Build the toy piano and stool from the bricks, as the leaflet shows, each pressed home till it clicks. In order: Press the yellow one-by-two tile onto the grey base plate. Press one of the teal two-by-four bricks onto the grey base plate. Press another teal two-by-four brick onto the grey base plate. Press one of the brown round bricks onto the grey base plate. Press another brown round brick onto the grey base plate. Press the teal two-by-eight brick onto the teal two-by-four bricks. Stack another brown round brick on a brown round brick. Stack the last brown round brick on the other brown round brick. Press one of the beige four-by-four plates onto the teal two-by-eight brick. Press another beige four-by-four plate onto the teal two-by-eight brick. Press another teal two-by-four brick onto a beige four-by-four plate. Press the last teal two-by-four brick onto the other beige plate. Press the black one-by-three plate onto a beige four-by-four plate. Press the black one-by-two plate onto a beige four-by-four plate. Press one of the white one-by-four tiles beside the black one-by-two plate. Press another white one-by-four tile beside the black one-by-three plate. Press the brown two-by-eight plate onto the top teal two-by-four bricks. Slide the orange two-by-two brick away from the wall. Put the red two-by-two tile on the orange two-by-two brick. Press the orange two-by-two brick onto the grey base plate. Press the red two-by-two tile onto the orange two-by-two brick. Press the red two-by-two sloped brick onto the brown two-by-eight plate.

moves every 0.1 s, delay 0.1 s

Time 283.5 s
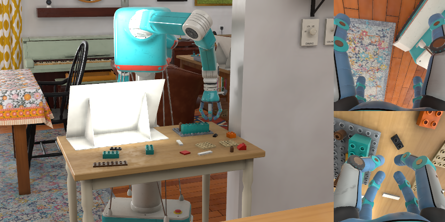C514 R550633754503600498483499402024t500481623i519500623m500519623r482500623e527527710 L449721927506600495594492466126t500573623i573500623m500427623r427500623e441597918

R514502451500503501500
R514502451500503501500
R514503451501504501500
R514503451501504500500
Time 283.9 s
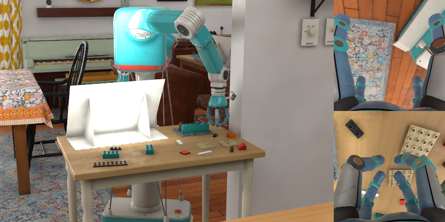C514 R556635733501600498477499403024t500481623i519500623m500519623r482500623e520525704 L449721927506600495594492466126t500573623i573500623m500427623r427500623e441597918

R514503451500503500500
R513504452500503500500
R513505455500503501500
R512506460501503501500
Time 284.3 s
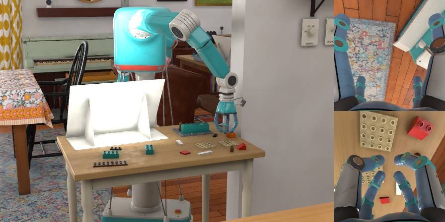C514 R561637712501600499472500404024t500481623i519500623m500519623r482500623e515528701 L449721927506600495594492466126t500573623i573500623m500427623r427500623e441597918

R509507469
R506507477500501500500
R503504488
hold
